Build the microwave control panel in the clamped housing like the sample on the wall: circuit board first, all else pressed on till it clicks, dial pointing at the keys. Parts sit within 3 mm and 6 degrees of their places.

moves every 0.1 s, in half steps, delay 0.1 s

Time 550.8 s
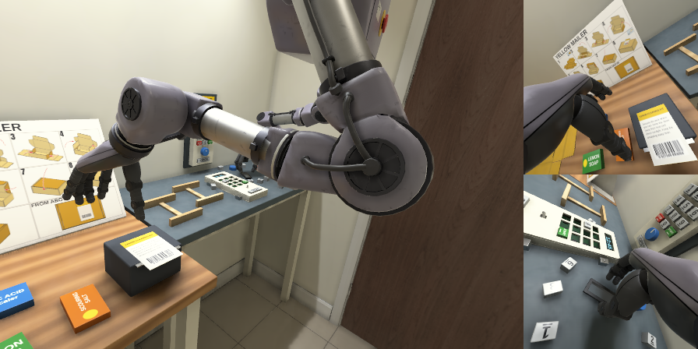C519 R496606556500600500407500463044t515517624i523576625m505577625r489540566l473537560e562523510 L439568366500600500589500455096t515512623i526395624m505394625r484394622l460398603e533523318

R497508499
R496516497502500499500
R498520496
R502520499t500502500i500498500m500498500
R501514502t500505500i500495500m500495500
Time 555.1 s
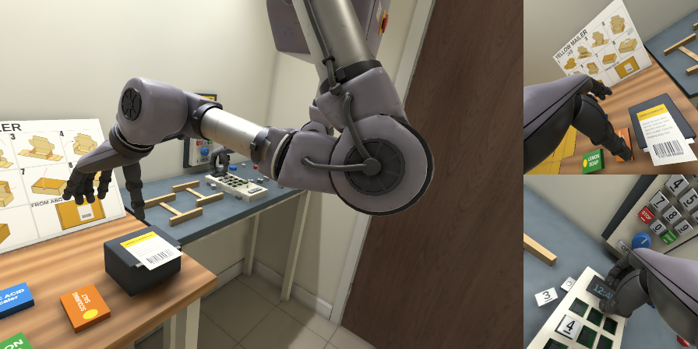C519 R467605531503600499421503561032t515522625i522569625m505569625r488542558l473539553e549541469 L439568366500600500589500455096t515512623i526395624m505394625r484394622l460398603e533523318

R500500500m500505500
R500488500i500505500m500504500
R496478502m500502500
R489480508i500499500r500499503l500499503
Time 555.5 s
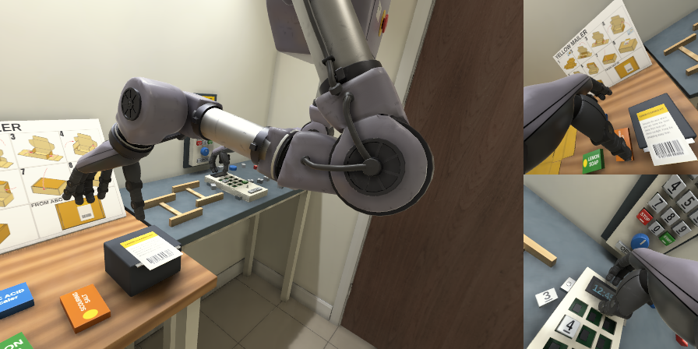C519 R467603531503600499421503561040t515519625i523575625m505575625r488542558l473539553e549541469 L439568366500600500589500455096t515512623i526395624m505394625r484394622l460398603e533523318

R481492515501500502500m500499500r500499505l500499504
R478500518502500504500r500499506l500499505
R482504516503500505500r500499505l500499504
R489502510
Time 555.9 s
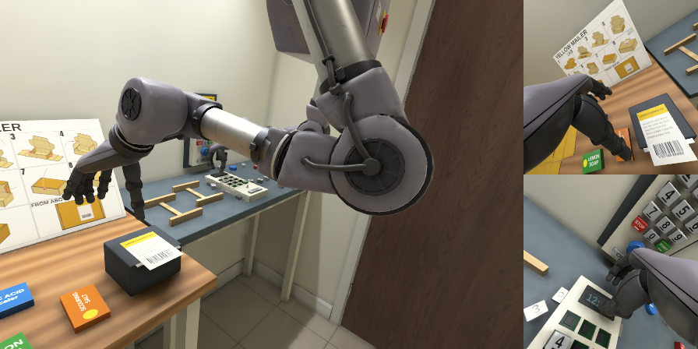C519 R463602534501600500421501561039t515519625i523573625m505574625r489540563l473538557e547541471 L439568366500600500589500455096t515512623i526395624m505394625r484394622l460398603e533523318

Rr500500502
Rl500500501
hold
R500502500
R500506500
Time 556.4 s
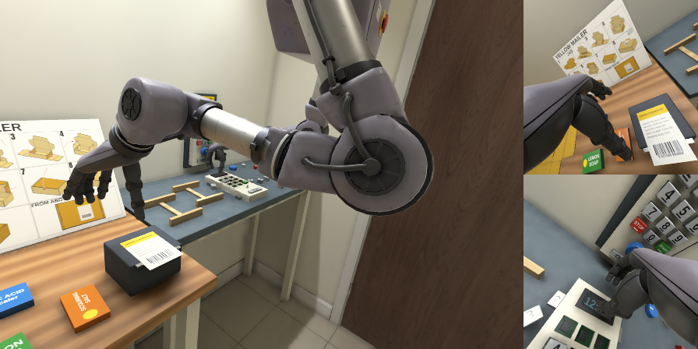C519 R462602535500600500421500561039t515519625i523573625m505574625r489540566l473537559e546541472 L439568366500600500589500455096t515512623i526395624m505394625r484394622l460398603e533523318

R499510498
R501514497
R501516497
R504524495t501501500
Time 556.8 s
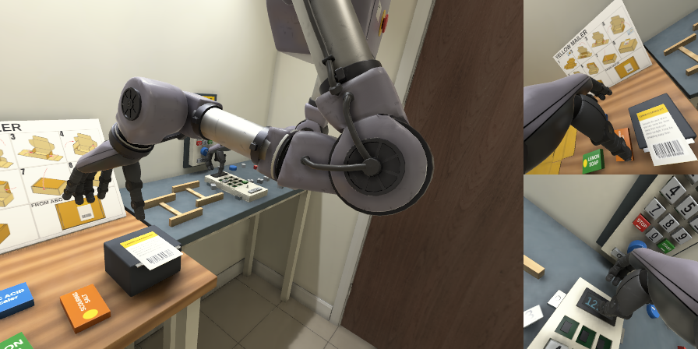C519 R462604535500600500421500561040t514518624i523573625m505574625r489540566l473537560e545541472 L439568366500600500589500455096t515512623i526395624m505394625r484394622l460398603e533523318

R508530494t501503500
R510530493
R511530490t501505500
Rt501506500
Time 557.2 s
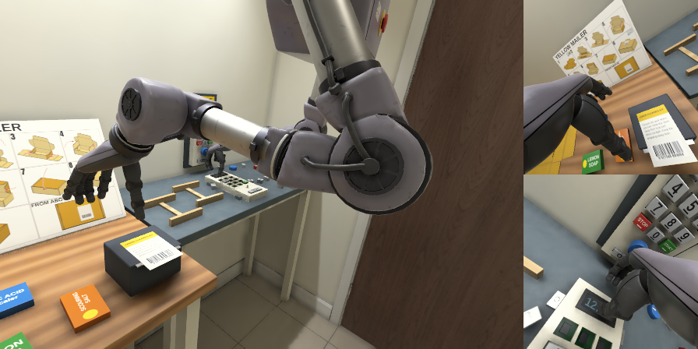C519 R462604535500600500421501561042t515516624i523573625m505574625r489540566l473537560e545540472 L439569366500600500589500455096t515512623i526395624m505394625r484394622l460398603e533523318

Rt501506500
R510526493t501507500
R506508495
R505490497t501504500m500499500
R504480500502502504500t501504500i500497500m500495500
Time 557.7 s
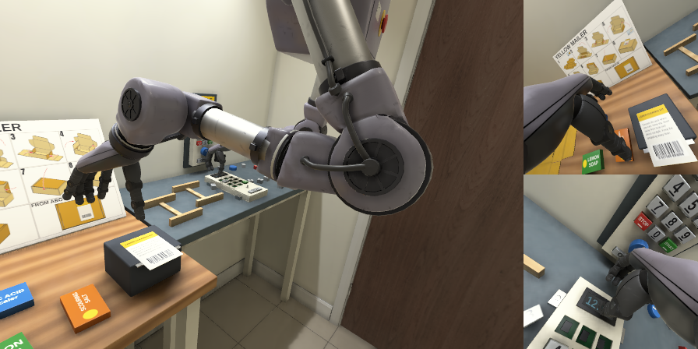C519 R463604535501600499421502561038t515521624i523573625m505574625r489540566l473537560e545541472 L439569366500600500589500455096t515512623i526395624m505394625r484394622l460398603e533523318

R513476502502506504500t500503500
R541484501503518501500i500497500
R573492498500530500500i500500501m500499500
R597498496500540500500t501510498i500496500m500495499r500500498l500500498
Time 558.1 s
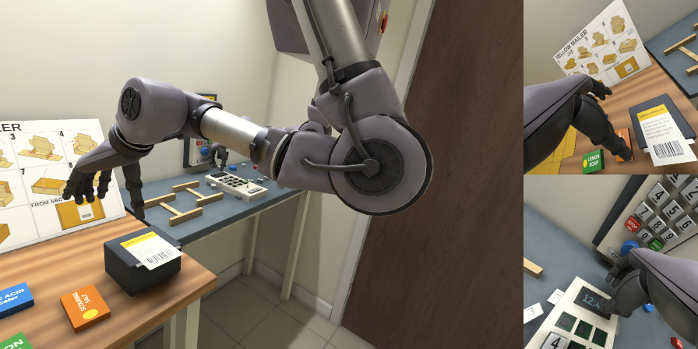C519 R466600535500600500425500566031t515524624i523571625m505569625r489540566l473537560e550541471 L439568366500600500589500455096t515512623i526395624m505394625r484394622l460398603e533523318

R609502497500546500500t500500501i500499500m500500501r500500501l500501500
R609508497500548500500t500505499i500497499m500497499r500499500l500500499
R603514498500546500500t499495501i500501500m500502500r500500501l500500501
R582520497502536499500
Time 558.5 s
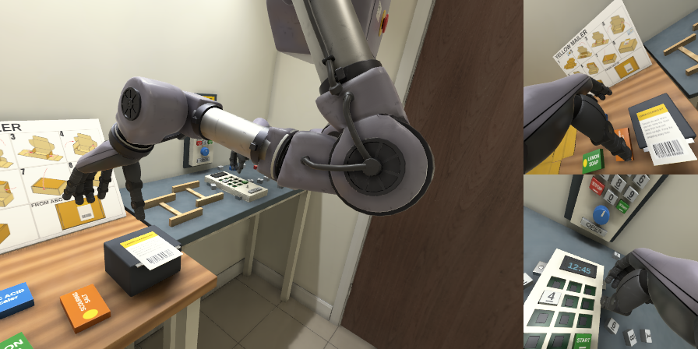C519 R491601534500600500454500589024t515528624i522568625m505567625r489540566l473538559e571538466 L439568366500600500589500455096t515512623i526395624m505394625r484394622l460398603e533523318

R554522499502524499500t500496501i500501501m500502501
R522520500
R506514499
R500508500
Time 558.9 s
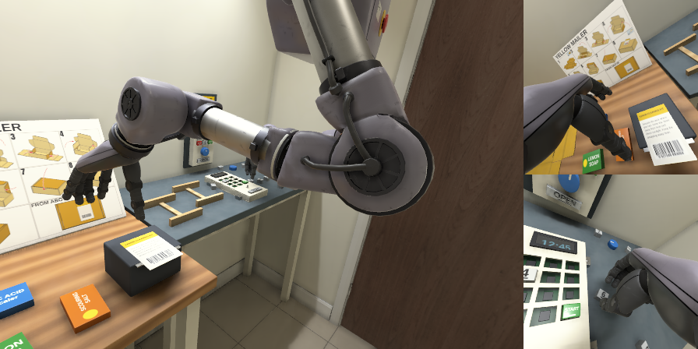C519 R501605534500600500468500595029t515525624i522569626m505569625r489540566l473538559e575537465 L439568366500600500589500455096t515512623i526395624m505394625r484394622l460398603e533523318

R500506500
hold
hold
hold
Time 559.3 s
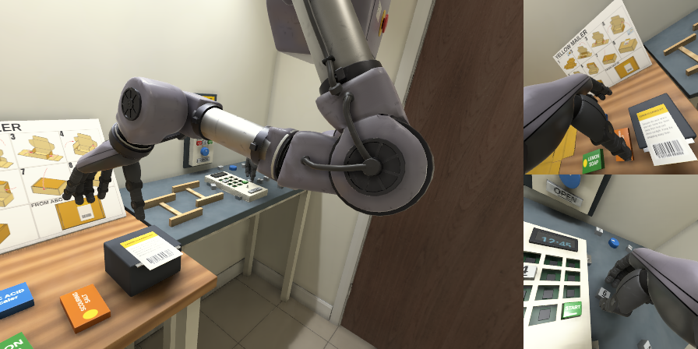C519 R501606534500600500468500595029t515525625i522569626m505569625r489540566l473538559e574537465 L439568366500600500589500455096t515512623i526395624m505394625r484394622l460398603e533523318

R500506500500502500500
R502512499
R502516499
R500516500t500503500i500497500m500498500
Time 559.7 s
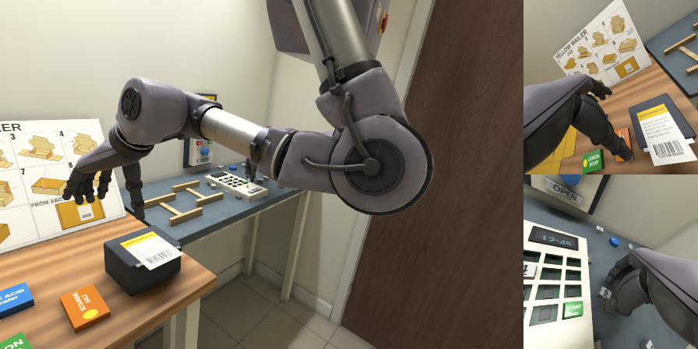C519 R501608534500600500469500595029t515525625i522569626m505569625r489540566l473538559e574537464 L439568366500600500589500455096t515512623i526395624m505394625r484394622l460398603e533523318

R500512500t500506500i499494500m500494500
R500508500t500506500
Rt500506500i499494500m500494500
Rt500505500i499494500m500494500
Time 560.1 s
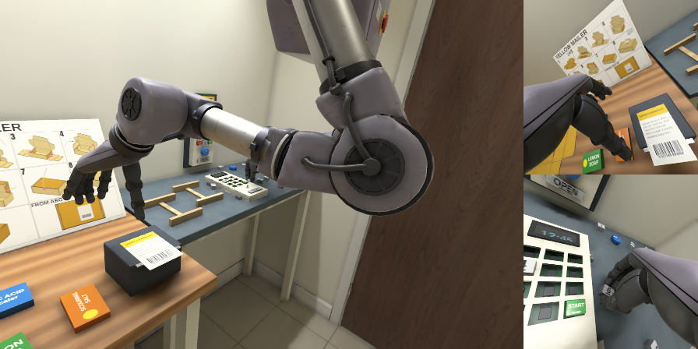C519 R502610534500600500469500595018t515530625i522564626m505563626r489540566l473538559e573537464 L439568366500600500589500455096t515512623i526395624m505394625r484394622l460398603e533523318

R500500500t500501500i500498500m500499500
Rt500505498i500497498m500498498r500500499l500500499
R500498500t501508497i500497498m500498498r500500497l500500497
R500484500
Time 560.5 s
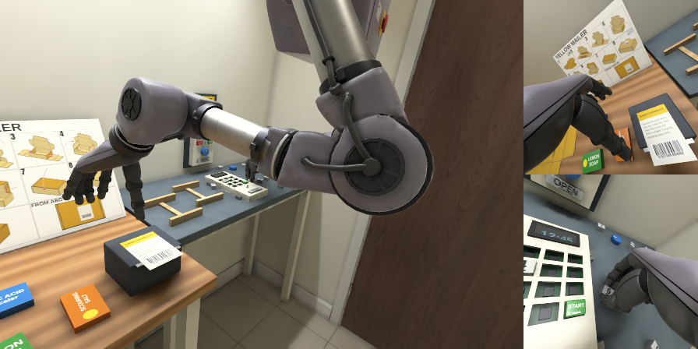C519 R501610534500600500469500595015t515531625i522561625m505561625r489540565l473538559e573537464 L439568366500600500589500455096t515512623i526395624m505394625r484394622l460398603e533523318

R496468497500496500500t501508498i500496499m500496499r500500497
R482456491499480498500i500495499r500500497l500500498
R464450483499462498500l500500498
R446468474500444500500r500500497l500500498
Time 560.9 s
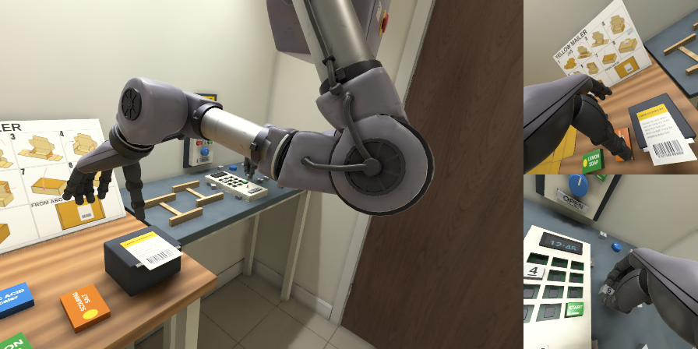C519 R499602532500600500459500591014t515532624i522561625m505561625r489540561l473538556e575537464 L439568366500600500589500455096t515512623i526395624m505394625r484394622l460398603e533523318

R436490468498432501500r500501497l500501498
R445502472498442501500
R462504484498462501500
R482510491498480501500r500501499l500501499
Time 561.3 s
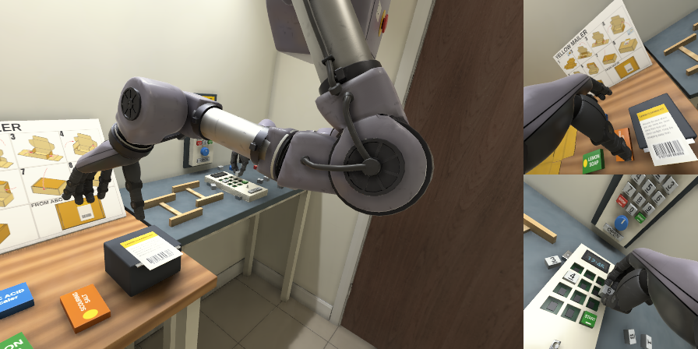C519 R486600526501600500423500564014t515532624i522561625m505561625r488541558l473539553e571538466 L439568366500600500589500455096t515512623i526395624m505394625r484394622l460398603e533523318

R495512498
R502508499
R500504500
R500504500
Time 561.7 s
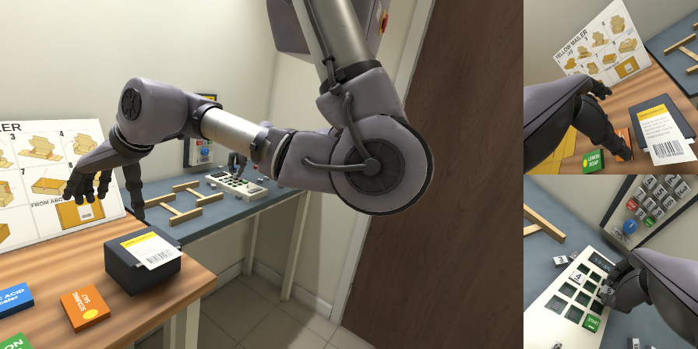C519 R486602526500600500422501562014t515532624i522561625m505561625r488542557l472539553e571538466 L439568366500600500589500455096t515512623i526395624m505394625r484394622l460398603e533523318

hold
hold
hold
R500504500502500499500
R499508498501498497500t501506499i500497499m500497499
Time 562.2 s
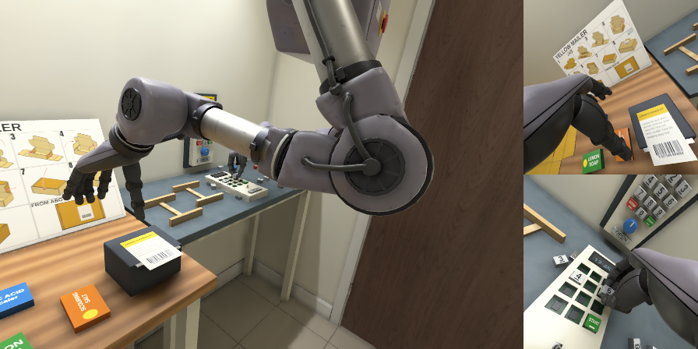C519 R486602526500600500422500562014t515532624i522561625m505561625r488542557l472539553e570538466 L439568366500600500589500455096t515512623i526395624m505394625r484394622l460398603e533523318

R499512498t500502500i500499500m500499500
R498512501t500499500i500501500m500501500
R500512500
R500510500t500499500i500501500m500501500
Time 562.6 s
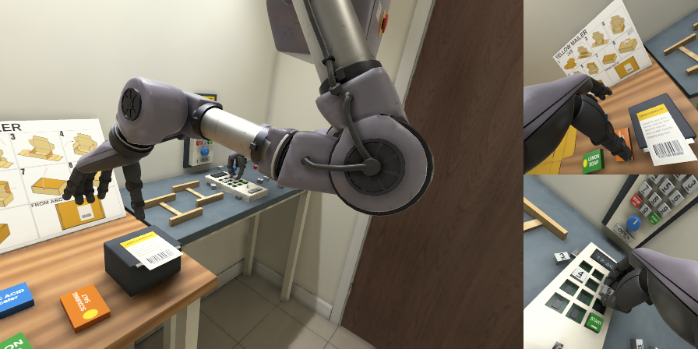C519 R486605526501600500421501561016t515531625i522562625m505562625r488542557l472539553e569538466 L439568366500600500589500455096t515512623i526395624m505394625r484394622l460398603e533523318

R500508500i500501500m500501500
Rt500497500i500504500m500503500
Rt500497499i501506500m500504500
R502502499i501507501m500505500
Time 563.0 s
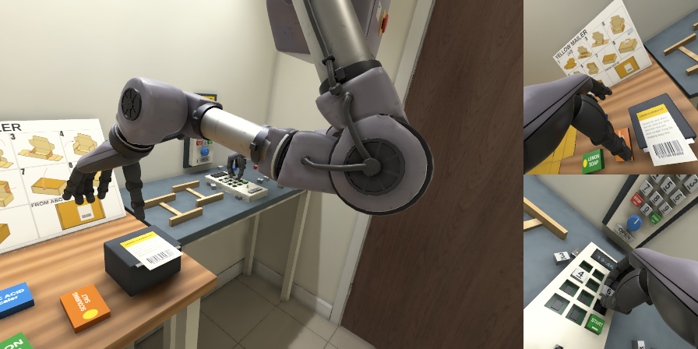C519 R485605526501600500421501561019t515528625i522561624m505563625r488542557l472539553e569539465 L439568366500600500589500455096t515512623i526395624m505394625r484394622l460398603e533523318

R502492499t500500499i501507501
R500482500i501506501
R498484501t500501500i500501500r500499502l500499502
Rt500500501i500499500m500499500r500499505l500499504
